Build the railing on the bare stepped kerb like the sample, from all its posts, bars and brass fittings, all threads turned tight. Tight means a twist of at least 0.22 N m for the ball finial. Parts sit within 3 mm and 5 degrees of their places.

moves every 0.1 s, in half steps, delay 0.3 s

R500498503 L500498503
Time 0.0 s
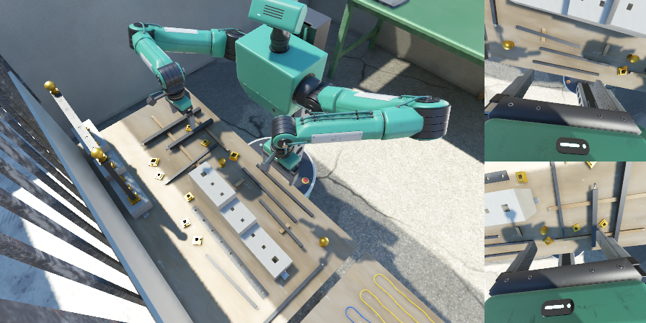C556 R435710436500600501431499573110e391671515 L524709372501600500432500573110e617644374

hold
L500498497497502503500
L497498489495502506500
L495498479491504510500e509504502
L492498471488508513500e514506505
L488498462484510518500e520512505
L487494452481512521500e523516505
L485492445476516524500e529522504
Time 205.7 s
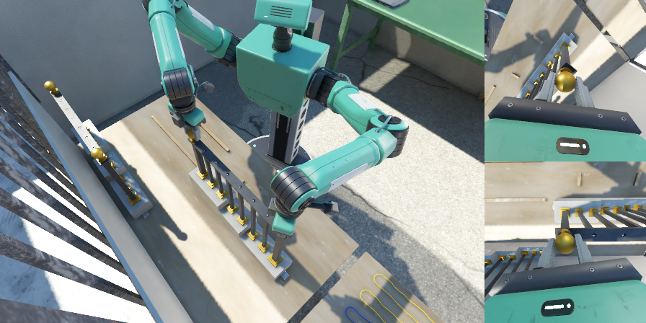C556 R454683395501600501570500429035e430621485 L521683314500600499457499410034e593655369

R499500504503618500500e504506490 L502498504501618499500
R500500506503618500500 L500498503501618499500
R500500506501608499500 L500498503501608499500
R502500504501568499500 L500498503500568500500
L502498504499524499500
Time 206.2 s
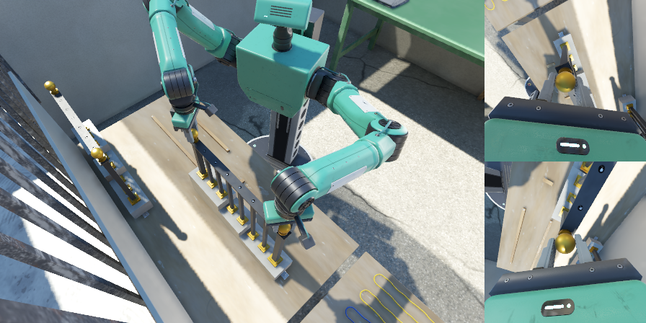C556 R453683394501600500467500406035e431620485 L521683314499600500400499499034e592658367

L499498504
R499498504501500499500
R499498504501500499510 L500498503500500500510
hold
R500498503501492499500 L500498503499492499500
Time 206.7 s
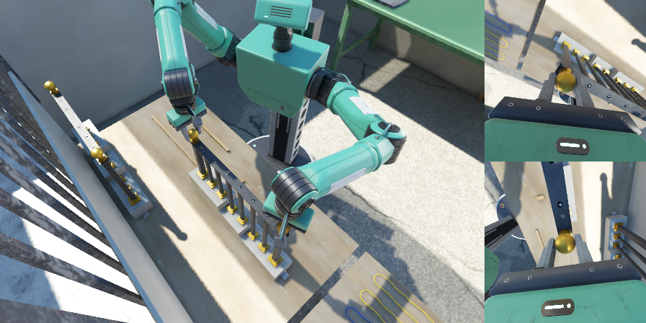C556 R453683395501600500425501434035e436617486 L521684314500600500413500549034e592659367

R500498503500452500500 L499496504499450499500e492490503
R497498503500408500500 L497496506500406500500
R497498506500386500500 L497496506500386500500
R499500504500384500500 L497500503500384500500
R500500503500386500500 L500498503500386500500e494490503
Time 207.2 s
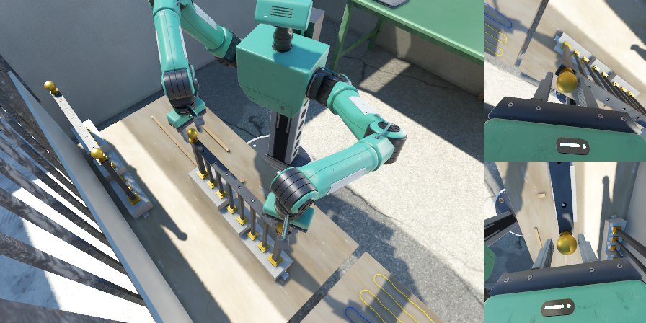C556 R454683394501600501436501423045e434619485 L522684314500600500406500534044e592659367

R500498503499384501500 L502498504499384499500
R500498506497384500500 L500496506499384499500
R500498506500384500500 L499498504499384501500
R497498503500386500500e478534483 L499498501499384501500e493488505
R499498501500384500500 L501498501500382500500
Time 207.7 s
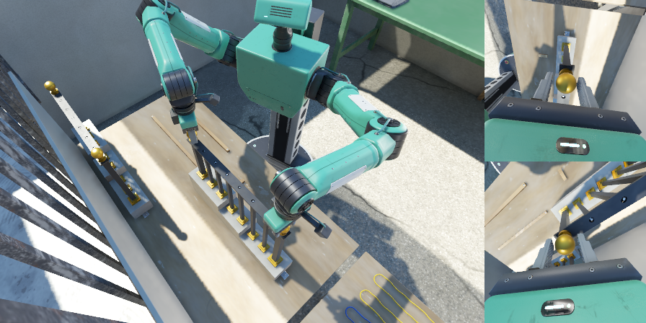C556 R453683395500600501549501413045e420630481 L521684314501600500434501425044e592655368

R502498504500384500500 L500496506500384500500
R502500504500384500500 L499498504500384500500
R499500504500382500500e482534484 L500498503499382499500
R497500503500384500500 L500496503499384499500e490484508
R499498504500386500500 L499496504500384500500
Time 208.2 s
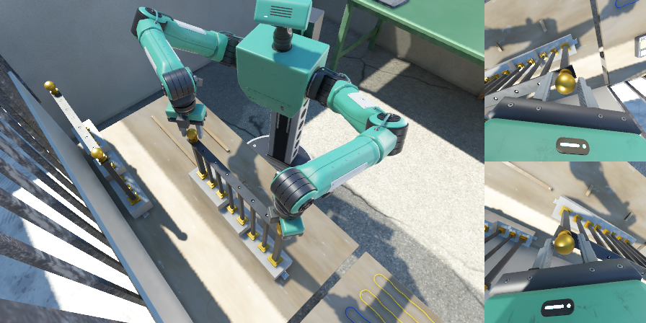C556 R453682395500600501600500504045e414640478 L521684314500600501538501407044e592653370

R500498503499386499500 L499496504500384500500
R500498503500384500500e489530485 L500498503499384499500
R500500503500384500500 L500498503499384499500
R500498503500386500500 L502498504500386500500e490486508
R500500503500386500500e500510492 L500498503499386501500
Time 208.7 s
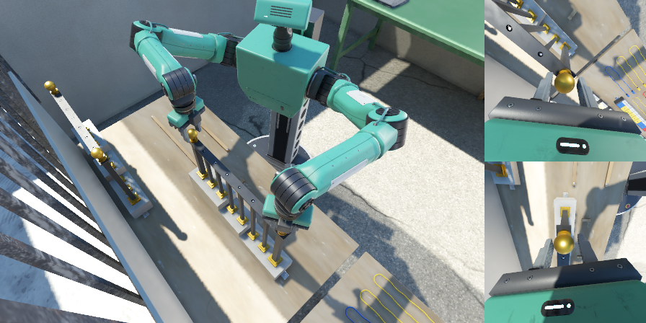C556 R453682395500600500551500586045e410647475 L521684314500600501598500482044e592650371

R500498503500384500500e501502496 L500496503500384500500
R500496503499384501500e503500497 L502496504500384500500
R500500503500384500500e503502497 L499498504499384499500
R500500503500392500500 L499498504499392499500
R500498503500434500500 L500496503500432500500
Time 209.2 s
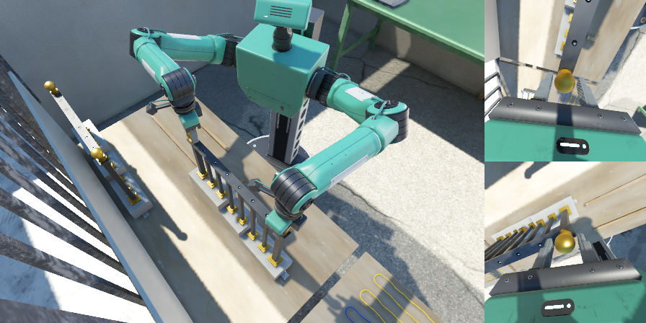C556 R453682395500600500437500578045e409651473 L521683314500600500551500586044e591644374

R500498503500476500484 L500498503500474500484
hold
hold
hold
R500498503500508500500 L500498503500510500500
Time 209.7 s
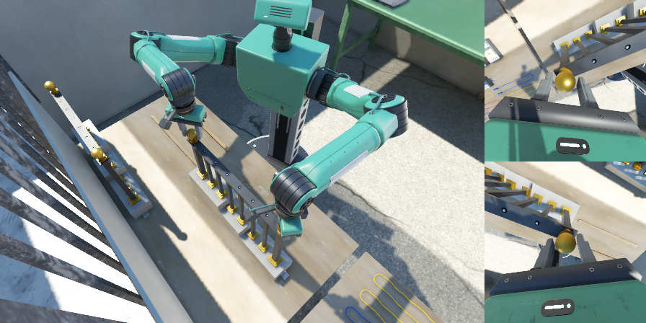C556 R453683394500600500403500526035e409653472 L521684314500600500490500599039e590642376

R499498504500548500490 L500498503500550500500
R499500504500594500500e508478510 L499498504500594500490
R499500504500612500500 L500498506500612500500
R500500503500616500500 L500498506501616501500
R500500503500616500500e513472509 L500498503503614500500e492516490
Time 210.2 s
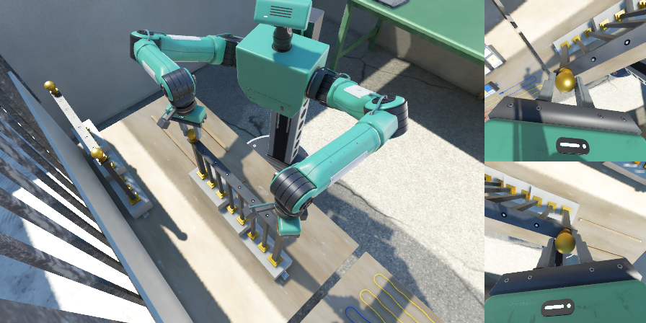C556 R453683394500600500409500541035e409652472 L521684314500600500506500600035e591643375

R499500504500616500500 L500498503501616499500
R500500506500616500500e516470509 L500498506500616500500
R500500506501616499500 L500498506500616500500
R500500506503616500500e522470506 L499498504500618500500
R499500504503616500500 L499498504500616500500
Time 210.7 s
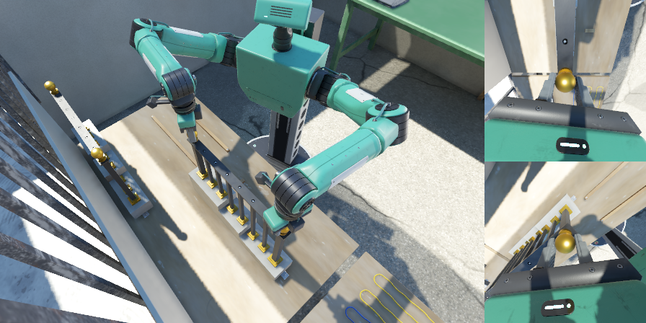C556 R453683394500600500494500600035e412643476 L521684314500600500591500540034e592647372

R500498503501616499500 L500498506500616500500
R502498504501616499500e527470506 L499498504500616500500e491512495
R502498504500616500500 L499498504500616500500
R500498506500616500500e531468507 L502498504500616500500
R500498503500616500500 L502498504501616501500
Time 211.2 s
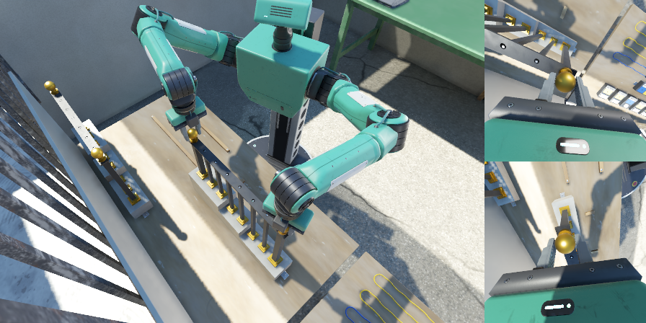C556 R453683394500600500592499540035e418633481 L521684314500600500570500428034e592652370

R500498503500616500500e537468504 L502498504503616500500
R500498503501618501500 L500498506501618499500
R502498504501616501500 L500498506501618499500
R500498506501616501500e527484497 L502498504503616500500e490508496
R499500504503616500500e508498494 L500498503503616500500
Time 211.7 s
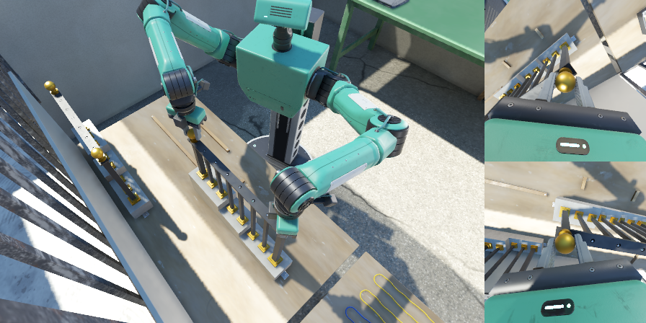C556 R453683395501600501583499445035e425625483 L521684314500600500478500402034e593655369

R500500503503616500500e498506490 L500498503501616499500
R500500503503612500500e505500491 L501498501499612499500
R503500503501586499500 L501498501500584500500
R502498504500492500500e498506493 L502498504500492500500
hold
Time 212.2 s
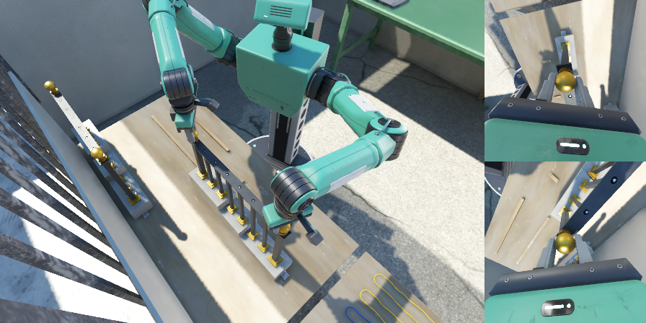C556 R453683395501600500488501401035e430621485 L521684314500600500403500476034e592657368

R497498503
hold
hold
R497498503499510501500 L500496503500508500500
R497498503499522501500e497504494 L500496500500522500500
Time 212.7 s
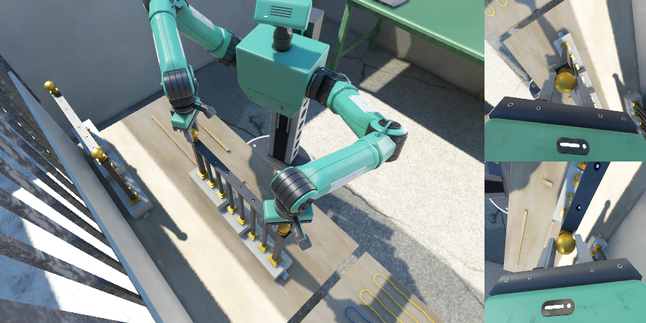C556 R453683395501600501471502404035e431621484 L521684314500600500400500494035e593658367

R497498503500530500500e490510491 L500496503499530499500
R500498503500530500500 L500496503499530499500
R500498503500518500500 L502496504500520500500
hold
hold
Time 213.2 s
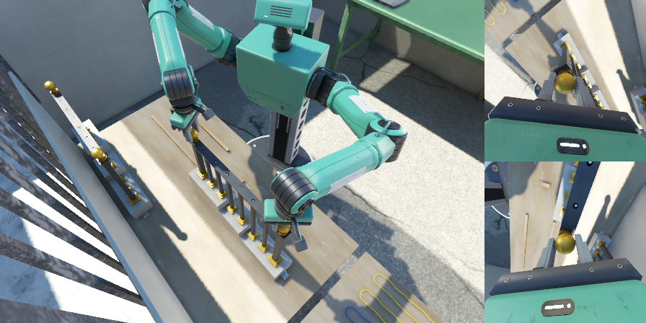C556 R453683395501600501457501410035e430621484 L521684314500600499400500509035e592658367

hold
hold
hold
R501498501500516500500 L499494504500514500500
R500498500500530500500 L499494504500528500500
R500498500499534499500 L502494504500532500500
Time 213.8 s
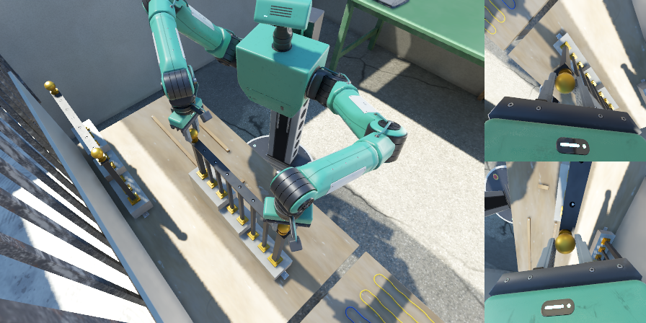C556 R453683395501600501453501412035e431621484 L521684314500600500401500514035e592658367

R500498503497530500500 L502494504500528500500
R499498504499520501500 L502496504500518500500
R500498503
hold
L500496503
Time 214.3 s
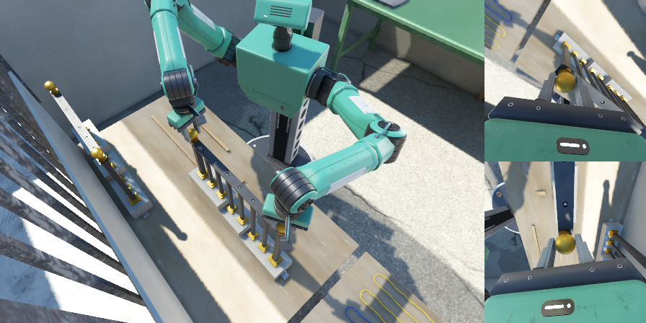C556 R453683395501600501434501425035e433619485 L521684314500600500406500535035e592659367

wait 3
R499498501 L500496503
hold
R499498501500502500517 L500496503499502499517
hold
L500496503500502500500
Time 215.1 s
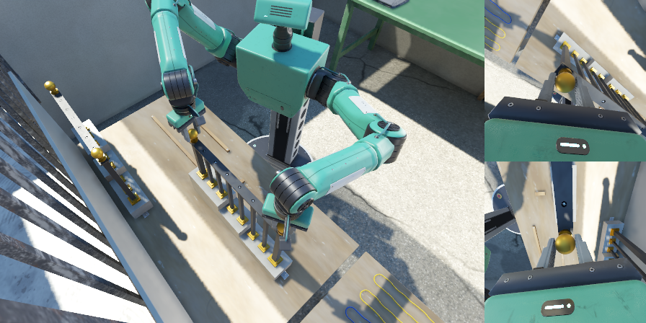C556 R453683394501600501433501426035e433619485 L521684314500600500407500536035e592659367

L499498504
R500494503 L499494504
R499472504 L499472504
R500448506 L499448504
R500440506 L500440506e472464515
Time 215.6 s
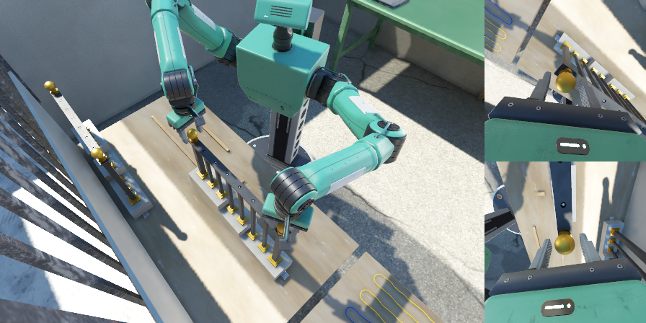C556 R453683394501600501433501426052e434619484 L521683313500600500407500537052e591658367

R503448508 L503446508e480460519
R519462520 L519460520e508474515
R538476535 L537476537e543482515
R555476550 L557476550e569478522
R565470559 L568468559e576470532
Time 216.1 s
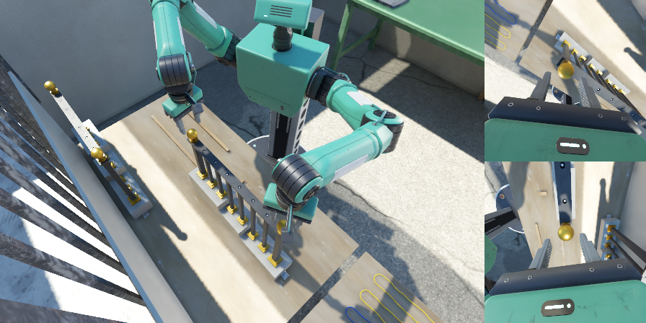C556 R455670396501600501433501426052e437616487 L523670315500600500407500537052e589650371

R561466555 L562464557e564476528
R546468545 L546468545e544480524
R527490527 L524490527e528484520
R512512514 L512512514e519496509
R505514507 L505512507
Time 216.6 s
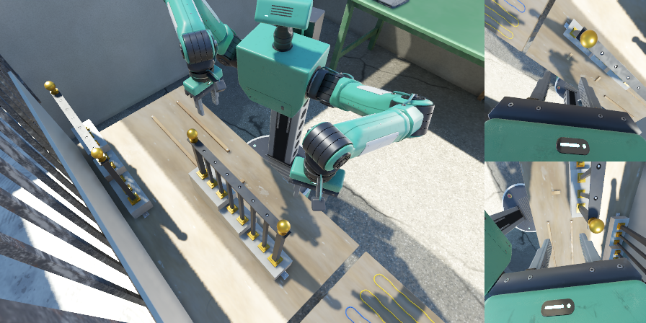C556 R470662409500600501433501426052e441609497 L539663328500600500407500537052e608643378

hold
hold
hold
hold
hold
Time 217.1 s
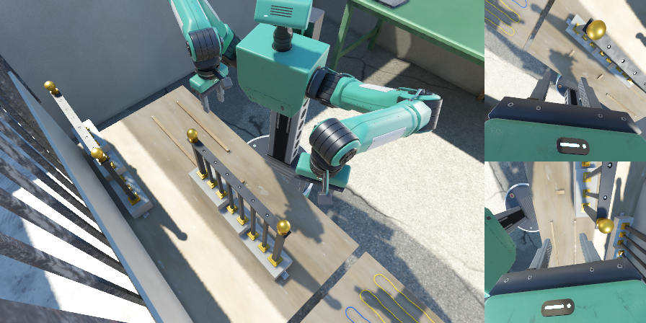C556 R472664410500600501433501426052e442609498 L540665330500600500407500537052e612643380

hold
hold
hold
hold
hold
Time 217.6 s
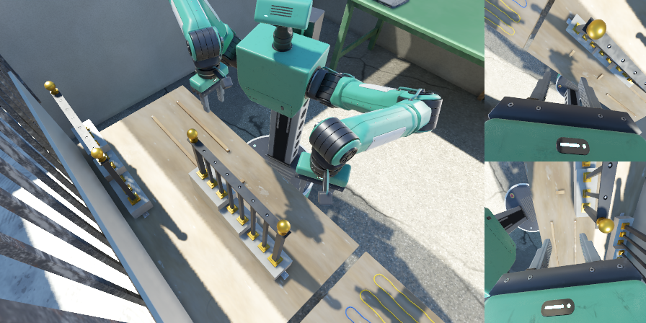C556 R472664410500600501433501426052e442609498 L540665330500600500407500537052e612643379

hold
hold
hold
hold
hold
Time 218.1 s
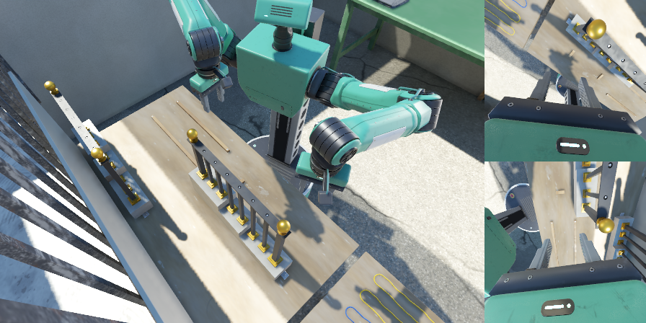C556 R472664410500600501433501426052e442609498 L540665330500600500407500537052e612643379

hold
hold
hold
hold
hold
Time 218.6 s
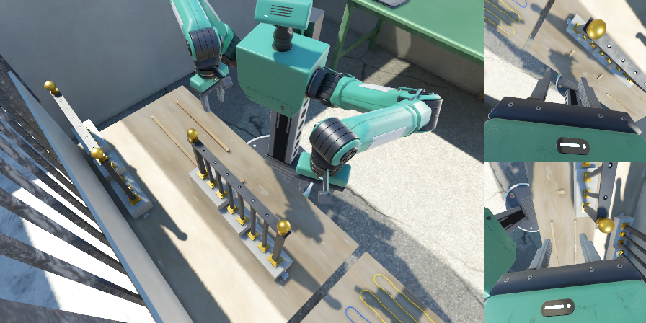C556 R472664410500600501433501426052e442609498 L540665330500600500407500537052e612643379

done
